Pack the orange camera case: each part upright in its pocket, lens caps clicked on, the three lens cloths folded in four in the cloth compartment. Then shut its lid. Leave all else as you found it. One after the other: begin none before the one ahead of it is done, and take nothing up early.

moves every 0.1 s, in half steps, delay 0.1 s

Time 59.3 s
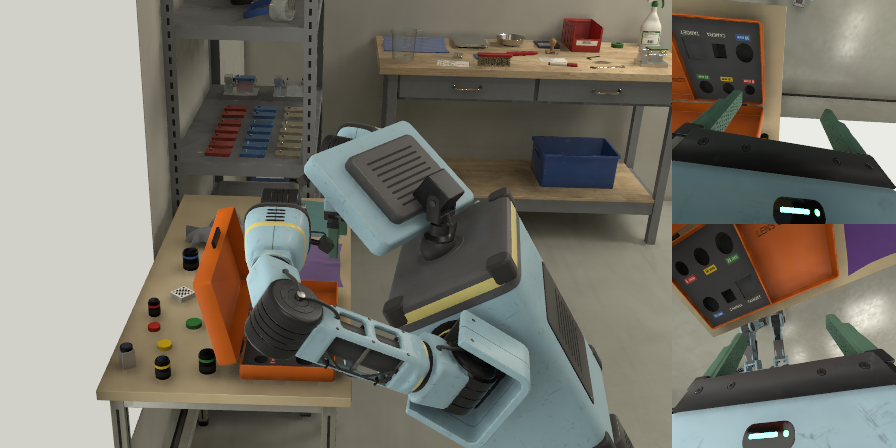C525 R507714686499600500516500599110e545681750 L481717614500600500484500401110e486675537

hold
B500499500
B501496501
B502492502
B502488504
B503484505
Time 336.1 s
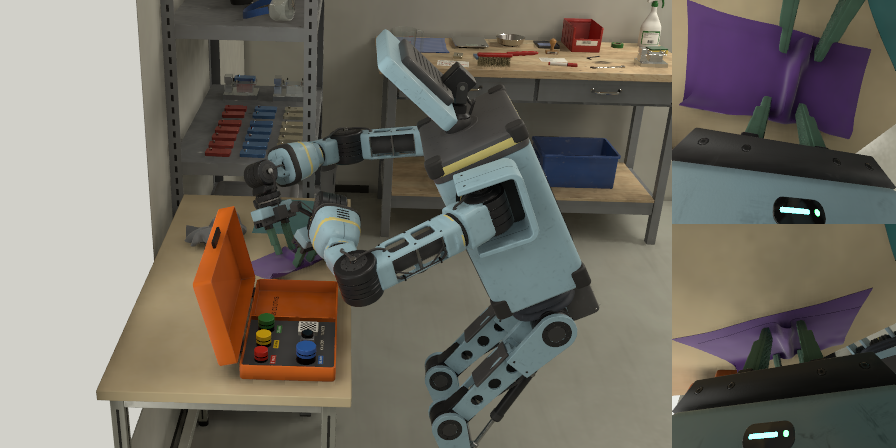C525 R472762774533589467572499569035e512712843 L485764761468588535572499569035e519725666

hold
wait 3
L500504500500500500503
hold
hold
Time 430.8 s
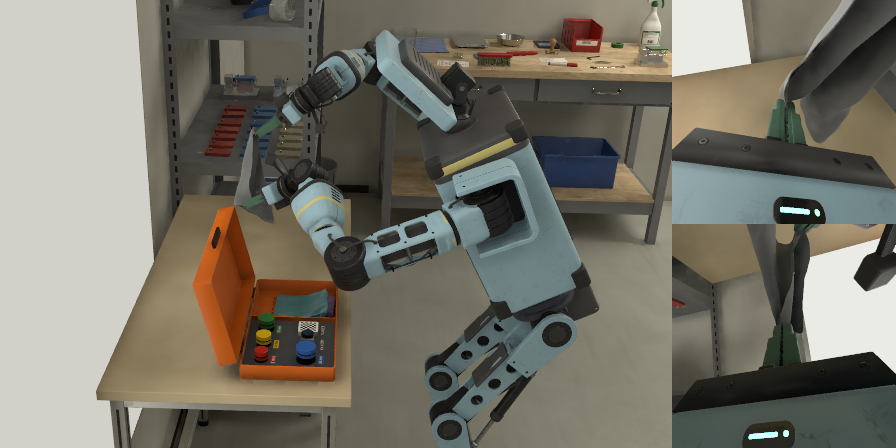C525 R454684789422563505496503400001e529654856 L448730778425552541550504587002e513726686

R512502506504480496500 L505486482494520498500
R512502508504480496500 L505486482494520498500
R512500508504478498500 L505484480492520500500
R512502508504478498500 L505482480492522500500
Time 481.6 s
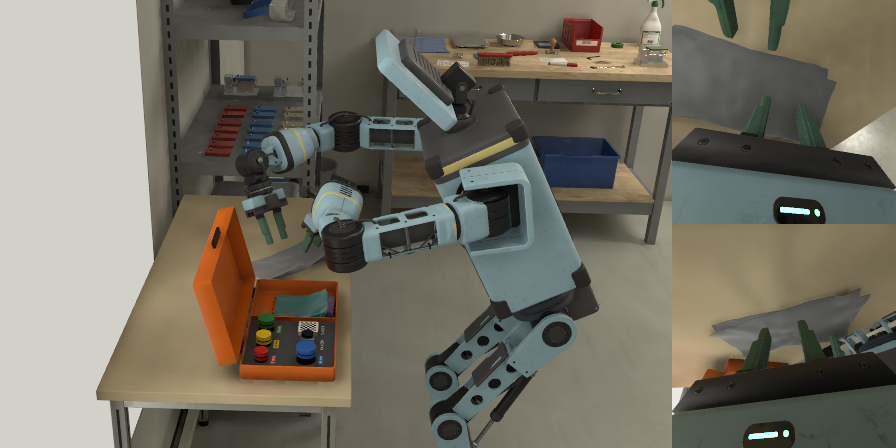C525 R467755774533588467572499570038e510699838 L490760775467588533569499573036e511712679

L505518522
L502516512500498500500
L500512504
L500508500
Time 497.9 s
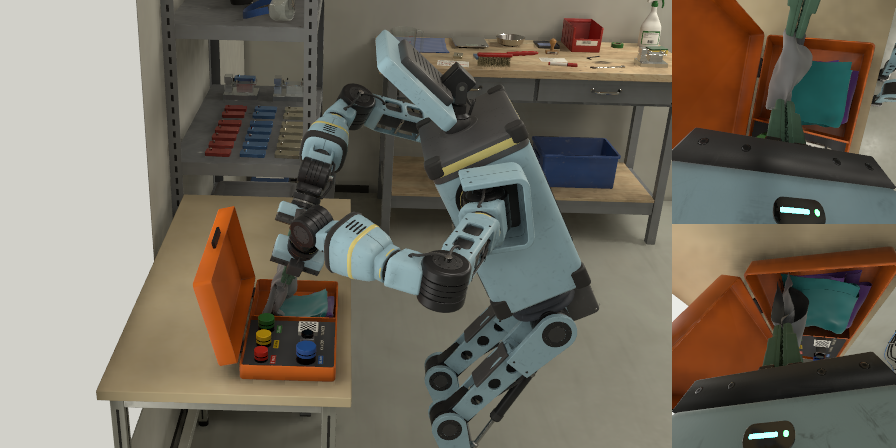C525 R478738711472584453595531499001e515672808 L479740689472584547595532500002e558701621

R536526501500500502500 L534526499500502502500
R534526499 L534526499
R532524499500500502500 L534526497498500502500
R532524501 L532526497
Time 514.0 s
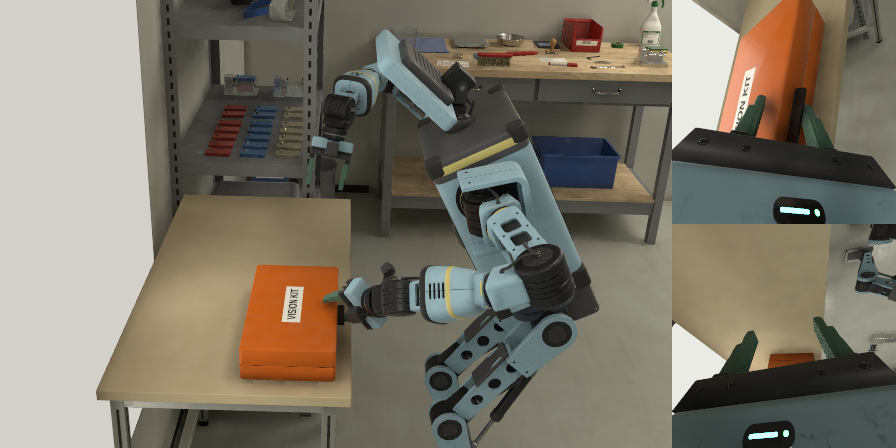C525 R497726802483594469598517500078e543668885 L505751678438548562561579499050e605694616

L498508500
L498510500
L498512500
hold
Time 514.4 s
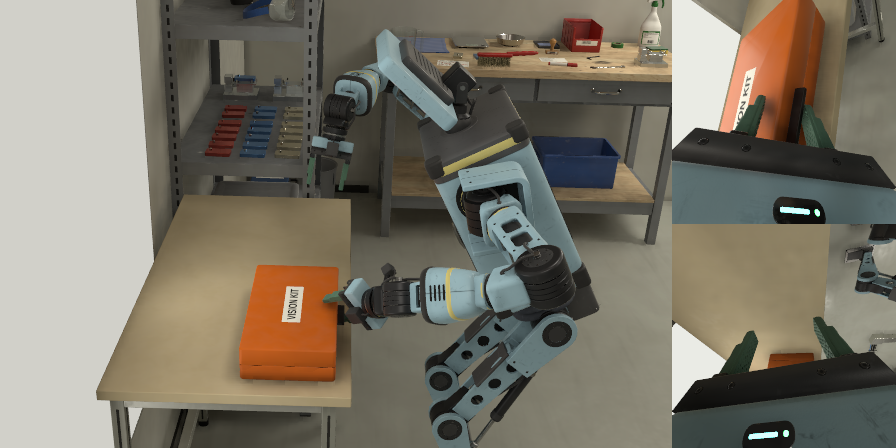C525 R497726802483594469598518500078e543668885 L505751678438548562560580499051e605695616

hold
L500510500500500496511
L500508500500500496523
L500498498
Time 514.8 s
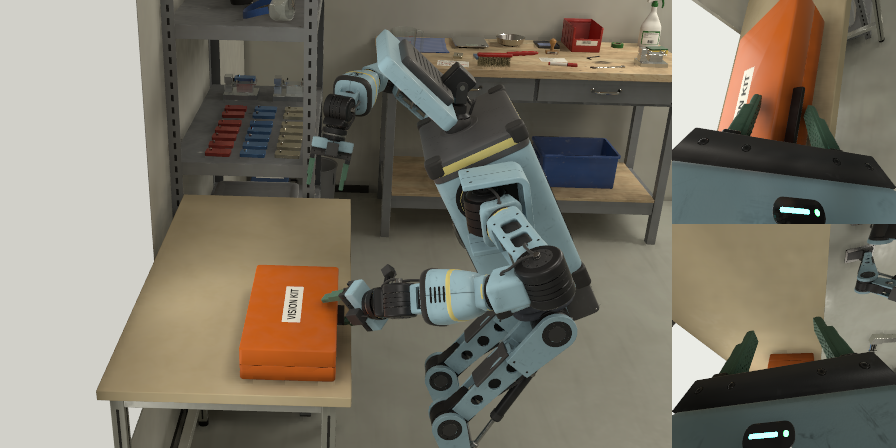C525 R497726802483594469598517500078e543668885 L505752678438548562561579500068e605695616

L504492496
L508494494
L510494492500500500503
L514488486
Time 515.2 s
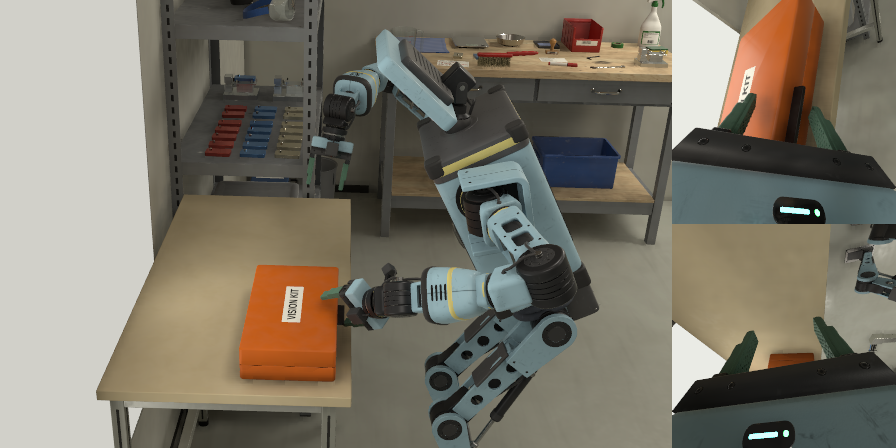C525 R497726802483594469598517500078e543668885 L506751677438548562561579500077e606695616

L521482479500500498503
L525476475
L525468473500500494503
L517456473499500484500
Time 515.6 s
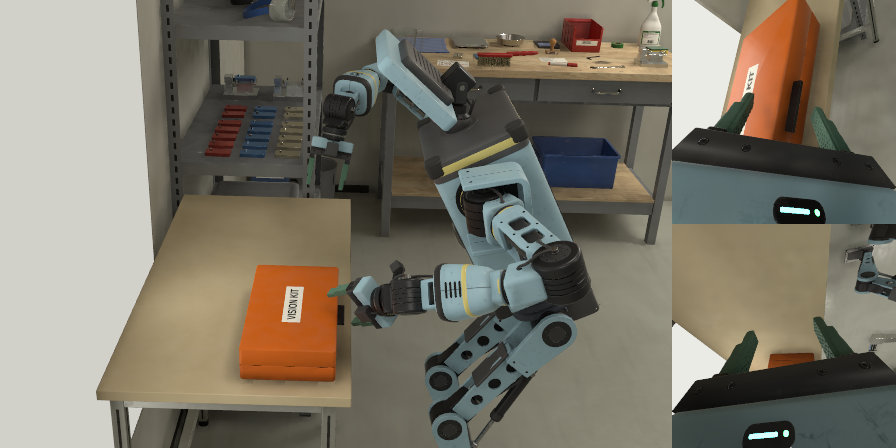C525 R497726802483594469598517500078e543668885 L510747673439549562562578499080e613693618

L509444476499500474504
L505438476499500470500e498476502
L505436478499500470500e490484500
L505438480501500470500e484490497
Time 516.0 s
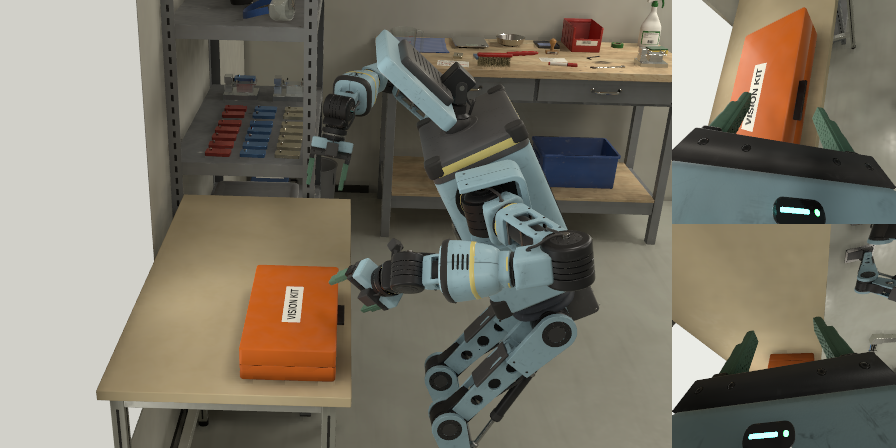C525 R497726802483594469598517500078e543668885 L513734667449560562576565499087e616687620

L503446484501500474503
L502460488499500482500
L502476492500500488500
L500488496
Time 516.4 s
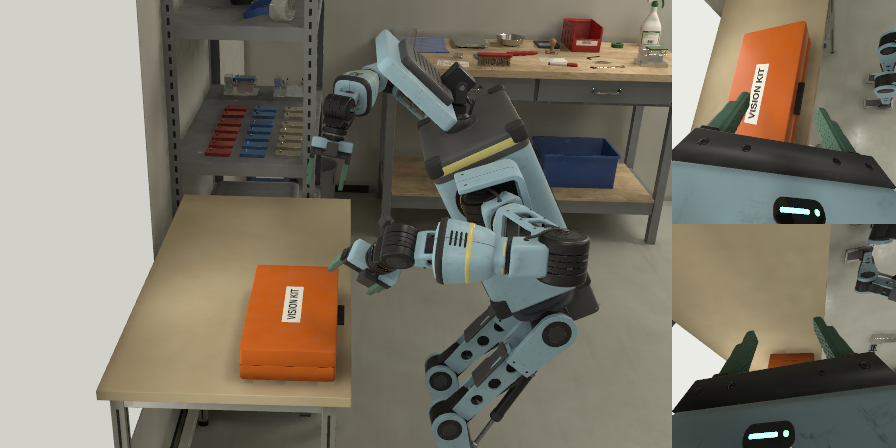C525 R497726802483594469598517500078e543668885 L514724664460568561586551500090e613686619

hold
hold
hold
hold
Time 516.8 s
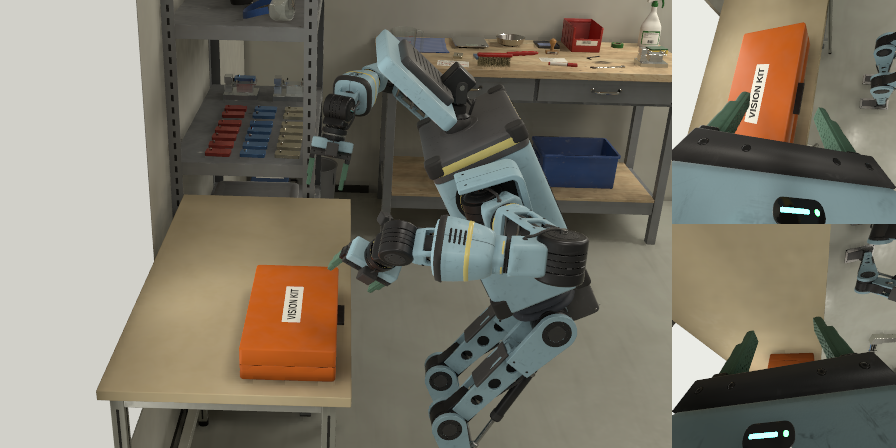C525 R497726802483594469598517500078e543668885 L514723663461568562586550500090e612685619

hold
hold
hold
hold
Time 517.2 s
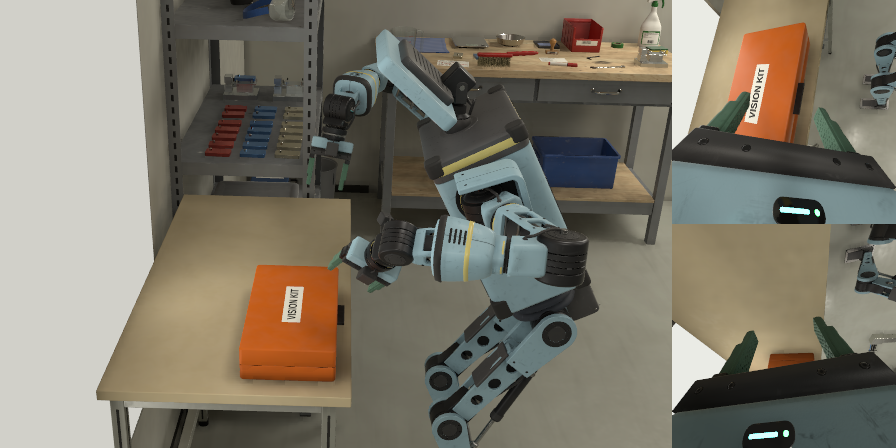C525 R497726802483594469598517500078e543668885 L514723663460568562586550500090e612685619

done
